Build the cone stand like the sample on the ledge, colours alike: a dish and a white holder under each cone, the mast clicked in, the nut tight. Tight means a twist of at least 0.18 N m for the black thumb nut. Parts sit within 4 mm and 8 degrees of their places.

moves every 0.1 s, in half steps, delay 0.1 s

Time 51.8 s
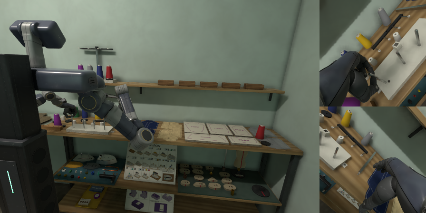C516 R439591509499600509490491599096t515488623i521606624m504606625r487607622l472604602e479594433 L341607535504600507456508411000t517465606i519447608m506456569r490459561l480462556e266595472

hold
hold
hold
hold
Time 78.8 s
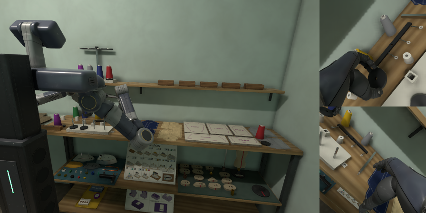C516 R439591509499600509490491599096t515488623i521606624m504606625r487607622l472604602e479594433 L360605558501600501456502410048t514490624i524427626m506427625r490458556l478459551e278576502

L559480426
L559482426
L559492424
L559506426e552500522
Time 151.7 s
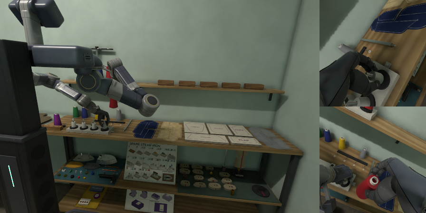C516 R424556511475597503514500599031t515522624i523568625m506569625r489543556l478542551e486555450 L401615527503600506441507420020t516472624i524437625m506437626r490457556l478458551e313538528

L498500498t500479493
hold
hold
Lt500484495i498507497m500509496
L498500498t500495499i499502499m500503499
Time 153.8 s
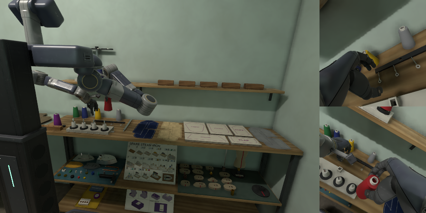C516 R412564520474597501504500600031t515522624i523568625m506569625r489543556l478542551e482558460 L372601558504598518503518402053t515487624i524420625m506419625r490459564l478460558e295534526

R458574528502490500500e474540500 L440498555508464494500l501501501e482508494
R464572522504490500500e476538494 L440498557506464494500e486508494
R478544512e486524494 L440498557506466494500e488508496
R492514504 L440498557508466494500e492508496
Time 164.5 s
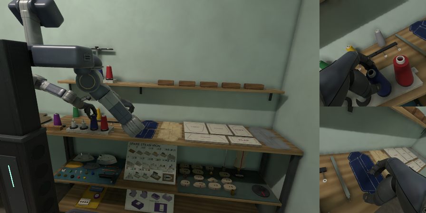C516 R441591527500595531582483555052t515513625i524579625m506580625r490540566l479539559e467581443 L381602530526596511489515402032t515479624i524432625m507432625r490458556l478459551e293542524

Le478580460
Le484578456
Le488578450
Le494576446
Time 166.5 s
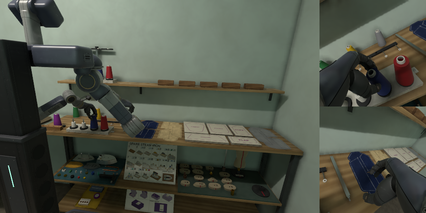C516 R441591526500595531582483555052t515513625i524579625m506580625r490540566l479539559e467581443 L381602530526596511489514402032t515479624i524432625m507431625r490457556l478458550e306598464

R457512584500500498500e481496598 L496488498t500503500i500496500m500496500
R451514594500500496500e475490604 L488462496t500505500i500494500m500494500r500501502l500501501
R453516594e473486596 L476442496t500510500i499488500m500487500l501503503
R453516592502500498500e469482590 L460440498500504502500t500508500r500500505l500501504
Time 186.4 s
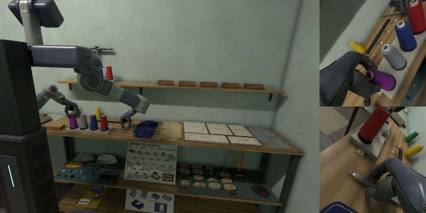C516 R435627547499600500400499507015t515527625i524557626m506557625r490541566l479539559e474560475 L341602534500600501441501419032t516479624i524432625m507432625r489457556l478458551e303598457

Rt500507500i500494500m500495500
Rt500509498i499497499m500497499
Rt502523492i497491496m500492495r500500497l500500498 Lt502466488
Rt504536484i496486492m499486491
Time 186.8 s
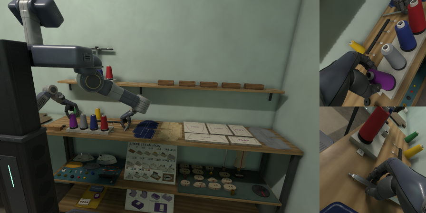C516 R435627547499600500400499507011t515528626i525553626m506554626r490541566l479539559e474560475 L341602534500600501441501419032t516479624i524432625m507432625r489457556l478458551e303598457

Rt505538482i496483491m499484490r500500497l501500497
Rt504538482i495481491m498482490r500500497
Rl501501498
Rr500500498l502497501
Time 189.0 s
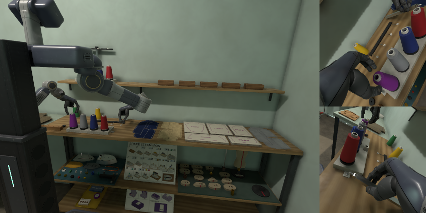C516 R428611547474595484407480531008t515531625i524554626m506554626r490540561l480537557e475559475 L341594536500600501441501419048t516486624i524424625m507423626r490459558l478459552e292595468

R468460498482520522500 L507526584500484500500i499498500r500500503l501502505
R468462498482520524500 L513552584500482500500r500500502l500500503
R468464498482522524500 L517560572500482500500r500500502l500499503
R468464498482522522500e500512484 L512542542r500500502l500500502
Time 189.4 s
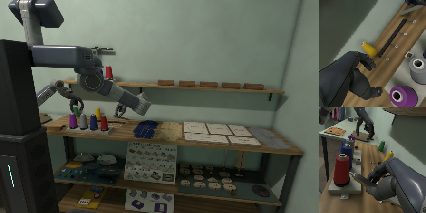C516 R421603547458588477416471546008t515531625i524554626m506554626r490540561l480537557e474562473 L342595551500600500449500414052t515487624i524420625m507420626r490460562l479461557e289590481

R466464498484522522500e502510484 L502516512502496498500r500500502
R466464496484522522500e498516482 L498502498r500500502
R466464496482522522500 L498500496502500500500
R464466498482520522500 Ll501500500
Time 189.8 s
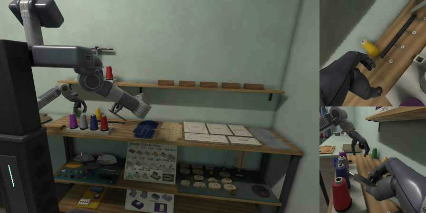C516 R412594546437574475433465565008t515531625i524554626m506554626r490540561l480537557e474565468 L344602559501600500455500411053t515487624i523420625m507420626r490460565l478461559e290590482

R466468498482520522500
R464468496482522522500
R464468496482522522500
R464468496482522522500e494518476
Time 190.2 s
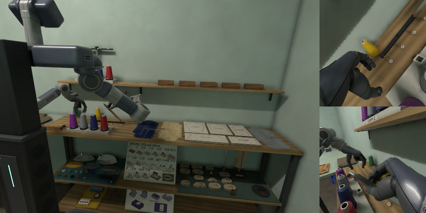C516 R404586546422558476450466580008t515531625i524554626m506554626r490540561l480537557e472570463 L344603559500600500455500411053t515487624i523420625m507420626r490460566l479461559e290590482

R464470496482522522500e494518474
R462470496482522522500e490520474
R462472496482522522500e488520476
R462472494484520522500e488518476
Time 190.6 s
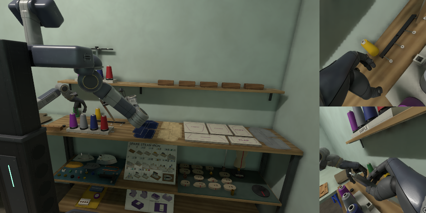C516 R396579546410541483470472591008t515531625i524554626m506554626r490540561l480537557e471575457 L344603559500600500455500411053t515487624i523420625m507420626r490460566l479461559e290590482

R460472494484520522500e490516480
R460474494482522522500e490514482
R458474494482522524500e492512484
R458476496482522524500
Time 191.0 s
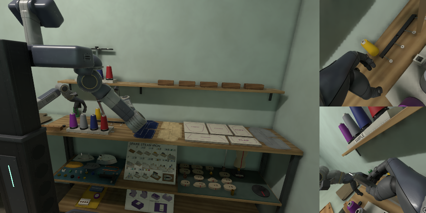C516 R387573546403524494489481598008t515531625i524554626m506554626r490540561l480537557e468578452 L344603559500600500455500411053t515487624i523420625m507420626r490460566l479461559e290590482

R456482496482520522500
R456488494482520522500
R456494494484520522500
R474496496492512514500
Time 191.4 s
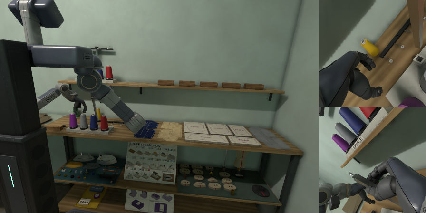C516 R377568546400506508507495600008t515531625i524554626m506554626r490540561l480537557e468579451 L344603559500600500455500411053t515487624i523420625m507420626r490460566l479461559e290590482

R492498496
R500500498500500500500
hold
R500498498
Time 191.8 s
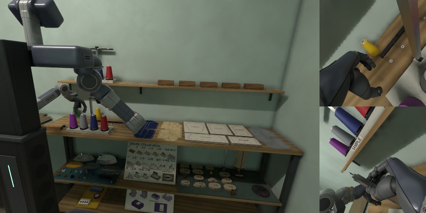C516 R374568546401500513513500599008t515531625i524554626m506554626r490540561l480537557e468579452 L344603559500600500455500411053t515487624i523420625m507420626r490460566l479461559e290590482

R500498498500500500500
R500500498
R502506496498502500500
R504508496498504500500
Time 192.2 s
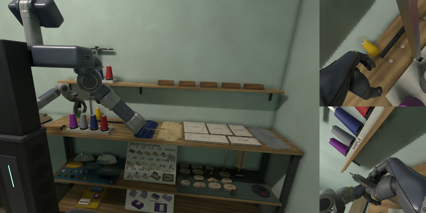C516 R374568546401500513513500599008t515531625i524554626m506554626r490540561l480537557e468579452 L344603559500600500455500411053t515487624i523420625m507420626r490460566l479461559e290590482

R504508496498504502500
R502508498498504502500
R500510498498502500500
R500510498
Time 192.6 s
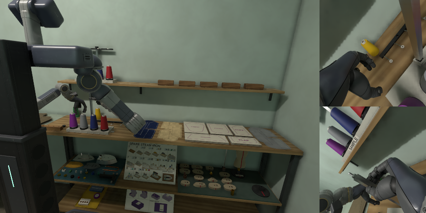C516 R375570546401500516516502599008t515531625i524554626m506554626r490540561l480537557e468580450 L344603559500600500455500411053t515487624i523420625m507420626r490460566l479461559e290590482

R500510496
R500510498
R500510498
R500510498
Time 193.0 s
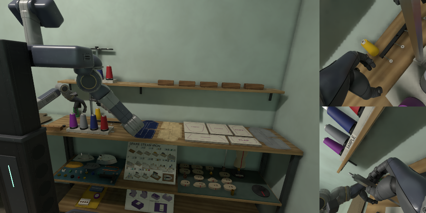C516 R375573546401500516516502599008t515531625i524554626m506554626r490540561l480537557e465582448 L344603559500600500455500411053t515487624i523420625m507420626r490460566l479461559e290590482

R500510498 L500498498
R500510498
R500510498
R500510496
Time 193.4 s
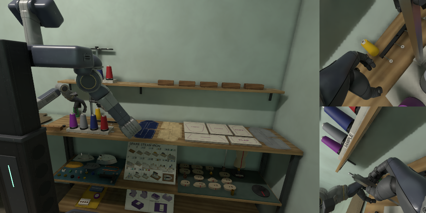C516 R375575546401500516516502599008t515531625i524554626m506554626r490540561l480537557e462585446 L344603559500600500455500411053t515487624i523420625m507420626r490460566l479461559e290590482

R498510496
R498510498
R500510498
R500512498
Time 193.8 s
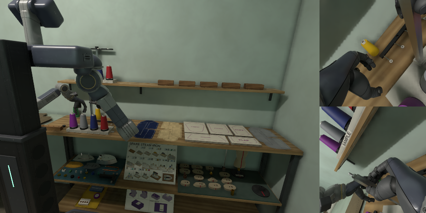C516 R375577545401500516516502599008t515531625i524554626m506554626r490540561l480537557e459587444 L344602559500600500455500411053t515487624i523420625m507420626r490460566l479461559e290590482

R500516500
R500498500
hold
hold
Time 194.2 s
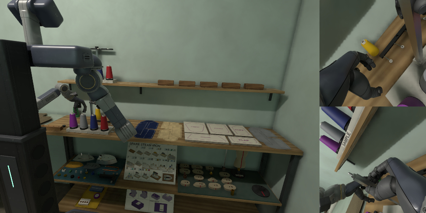C516 R375578545401500516516502599008t515531625i524554626m506554626r490540561l480537557e458587444 L344602558500600500455500411053t515487624i523420625m507420626r490460566l479461559e290590482

hold
hold
hold
R500502498t502519495i499494498m500495498r500500504l499502503
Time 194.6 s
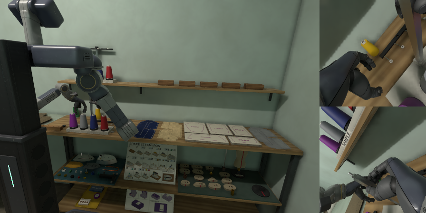C516 R375577545401500516516502599008t515531625i524554626m506554626r490540561l480537557e459587444 L344602559500600500455500411053t515487624i523420625m507420626r490460566l479461559e290590482

R500506498t503531489i496486494m499487493r500500502l499502501
R500510498t506546476i494477489m498479487r500501499l500501500
R500514498t507550470i493473485m498475483r500500497l501500497
R498520500i493472485m498474483r500500497l501500497
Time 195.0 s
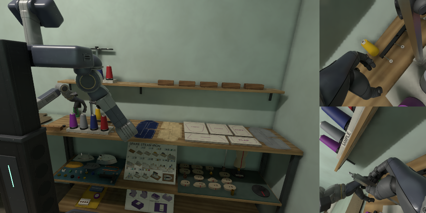C516 R375578545401499516516502599008t516533625i524555626m505555626r490541563l479538558e458588443 L344602559500600500455500411053t515487624i523420625m507420626r490460566l479461559e290590482

R498522500t506549470m497474483r500500497
R500522500i493473486m497475484l500500497
Ri492473486r500501497
hold
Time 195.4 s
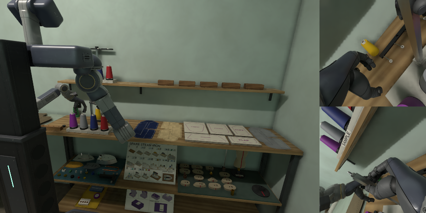C516 R375578545401498516516502599007t518533625i525555626m507555626r490541559l479538555e455589442 L344602558500600500455500411053t515487624i523420625m507420626r490460566l479461559e290590482

Rt505549470r500501498l500501499
hold
hold
R498510500r499501499l500501499
R498502500
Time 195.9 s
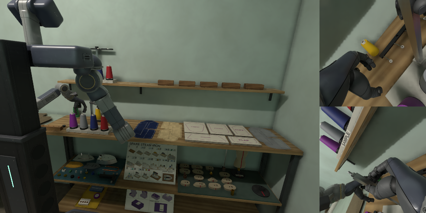C516 R375579545401498516516501599007t518533625i525555627m507556626r490542557l479539552e455589442 L344602558500600500455500411053t515487624i523420625m507420626r490460566l479461559e290590482

R498494500
R498488500
Rr500501499l500501499
hold
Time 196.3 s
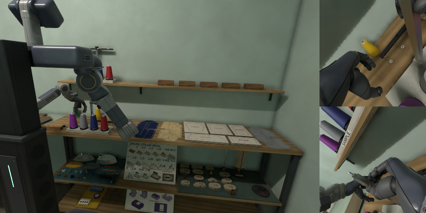C516 R375578545401500515515502599007t515533625i524555626m506555626r490542556l478540552e459587444 L344603559500600500455500411053t515487624i523420625m507420626r490460566l479461559e290590482

hold
Rt504528489i497486494m499487493
Rt501500500i500499500m500499500r500499500l500499501
Rt500499500i500502500m500501500
R500492496t500498500i499503500m500503500
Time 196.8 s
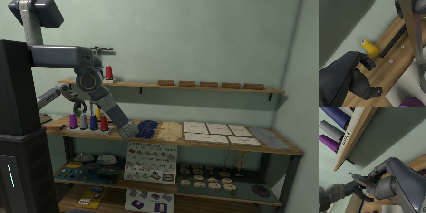C516 R375578546401500516516502599010t515530625i525555627m507555626r490543556l478540551e459587444 L344602559500600500455500411053t515487624i523420625m507420626r490460566l479461559e290590482

R520494492t501498499i500504499m500504499
R540498490t501495499i500510499m500508499r500499502l501500502
R530500492t500492499i499513499m499512499r500499504l501498503
R510500496t500496500i499510500m500509500l501499505
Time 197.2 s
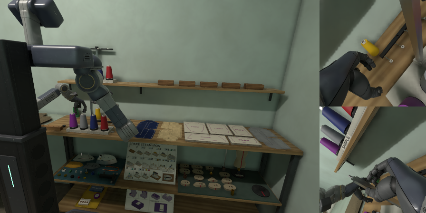C516 R380577545401500516516502599020t515527624i524562626m507562625r490542557l478540552e460587441 L344602559500600500455500411053t515487624i523420625m507420626r490460566l479461559e290590482

Rt500499500i499504500r500499506l501500503
Rt500502500l501500502
Rr500499505l501500502
Rr500500502
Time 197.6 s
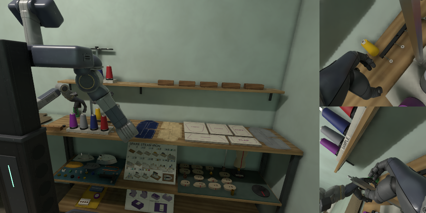C516 R381577544401500516516502599029t515525624i523569625m507569626r490540563l479539556e459587440 L344603559500600500455500411053t515487624i523420625m507420626r490460566l479461559e290590482

R500500498r500500502l500500502
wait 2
R498500498l500501501
Rt500496501i500505501m499496498
Rt500485502i498517502m498483486
Rt500472501i495529500m499476468
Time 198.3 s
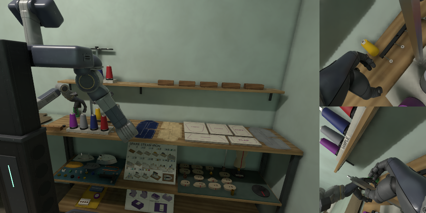C516 R381577545401500516516502599029t515525624i523569626m507568625r490540566l478539559e459587440 L344602559500600500455500411053t515487624i523420625m507420626r490460566l479461559e290590482

Rt501468498i494530497m500481457
Rt500476496i494521496m501492465
Rt500488497m501498483
Ri498503499m501499494
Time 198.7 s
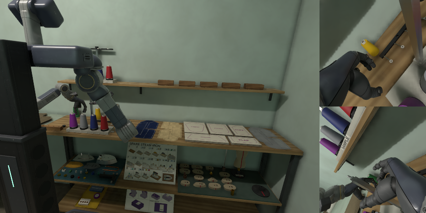C516 R381577545401500516516502599066t515493624i517602625m506544582r490540566l478539559e459587440 L344602559500600500455500411053t515487624i523420625m507420626r490460566l479461559e290590482

Rm500500497
hold
hold
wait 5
Re488506496
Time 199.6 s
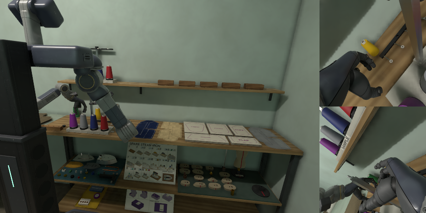C516 R381577545401500516516502599071t515488623i516605624m506544575r490540566l478539559e459587440 L344602559500600500455500411053t515487624i523420625m507420626r490460566l479461559e290590482

Re468518490
Re452528486
Re446530486
Re440528487
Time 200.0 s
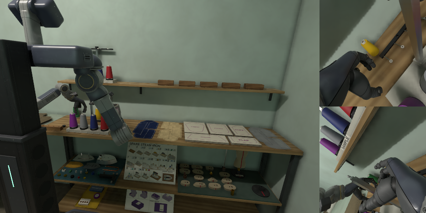C516 R381577544401500516516502599071t515488623i516605624m506544575r490540566l478539559e453590438 L344603559500600500455500411053t515487624i523420625m507420626r490460566l479461559e290590482

Re434526489
Re430522491
R502504502500500494500t500512502i499487502e446516500 L490502494500506500500t500495500i500505500m499505500
R506518512498500480500t500516501i499482498e494502518 L468514486500520500500
